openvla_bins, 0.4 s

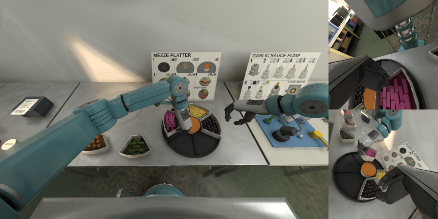R 291 46 466, 0 62 79, -68 -57 45, 16, tips 15 31 124, 24 62 125, 6 62 125. L 68 90 527, -12 47 88, -57 -76 33, 0, tips 14 -39 124, 22 -52 125, 6 -53 124. Base. Head 0 52. Camera 566, 0 -62 -78

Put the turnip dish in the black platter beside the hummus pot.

128 128 128 128 128 128 43 128 128 128 128 128 128 128 128 128 128 131 133 130 126 128 0 128 128 128 128 128 128 128 128 128 128 128 128 128 128
